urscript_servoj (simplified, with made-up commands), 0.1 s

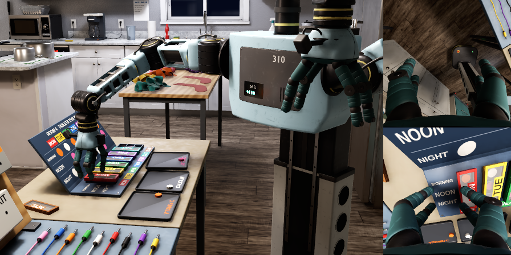R joints 88 95 -112 102 -95 67 -20, 350 -497 67, -2 0 -100, -88 -47 1, 47, tips 19 -32 131, 19 32 131, -19 32 131, -19 -32 131. L joints 3 125 20 116 -49 93 -58, 358 311 400, 0 0 -100, 0 -100 0, 112, tips 19 66 131, 19 -66 131, -19 -66 131, -19 66 131. Torso joints 734. Base. Camera 1019 708 572, -65 -72 -26, -74 67 -1
right: servoj([1.5280, 1.6544, -1.9467, 1.7878, -1.6573, 1.1750, -0.3416])
right: rq_move(147)
right: set_thumb([0.019, -0.032, 0.131])
right: set_index([0.019, 0.032, 0.131])
right: set_middle([-0.019, 0.032, 0.131])
right: set_ring([-0.019, -0.032, 0.131])
left: servoj([0.0441, 2.1795, 0.3550, 2.0172, -0.8542, 1.6181, -1.0071])
left: rq_move(0)
left: set_thumb([0.019, 0.066, 0.131])
left: set_index([0.019, -0.066, 0.131])
left: set_middle([-0.019, -0.066, 0.131])
left: set_ring([-0.019, 0.066, 0.131])
set_torso([0.734])
set_base([0.000, 0.000, 0.0000])

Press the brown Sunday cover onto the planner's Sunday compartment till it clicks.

right: servoj([1.5075, 1.4171, -1.9262, 1.5991, -1.5956, 1.1631, -0.2499])
right: rq_move(148)
right: set_thumb([0.019, -0.031, 0.131])
right: set_index([0.019, 0.032, 0.132])
right: set_middle([-0.019, 0.031, 0.131])
left: servoj([0.0455, 2.1783, 0.3543, 2.0178, -0.8539, 1.6192, -1.0069])
set_base([0.000, 0.000, 0.0002])
